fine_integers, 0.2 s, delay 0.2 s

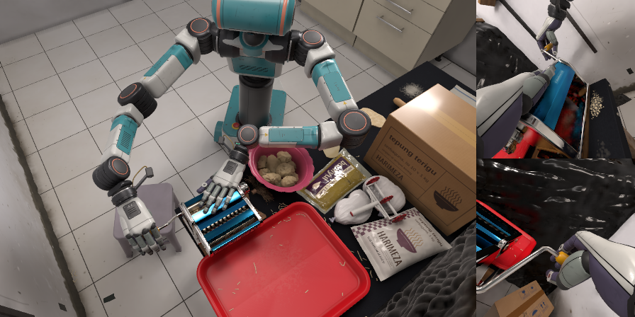R 888 -142 148, 34 37 -86, 64 58 50, 15, tips 15 34 122, 21 67 123, 4 60 123, -12 61 120, -28 63 108. L 691 -27 61, 46 -11 -88, -83 29 -47, 26, tips 55 -104 74, 27 -140 92, 4 -150 97, -18 -141 93, -39 -120 81. Camera 1139 115 976, -55 -10 -83, -18 98 0
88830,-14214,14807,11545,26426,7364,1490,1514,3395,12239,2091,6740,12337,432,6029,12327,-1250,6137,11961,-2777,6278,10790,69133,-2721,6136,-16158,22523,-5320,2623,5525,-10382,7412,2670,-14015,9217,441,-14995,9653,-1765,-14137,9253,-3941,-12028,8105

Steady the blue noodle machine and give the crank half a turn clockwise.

89034,-14229,14492,11573,26456,7349,0,1618,4799,11691,2090,5512,12163,433,5538,12129,-1252,5949,11964,-2789,6179,10780,68836,-2488,3024,-16865,23338,-4566,1130,5543,-10389,7421,2678,-14010,9222,1074,-12167,11893,-1765,-13937,9553,-4250,-10528,9408
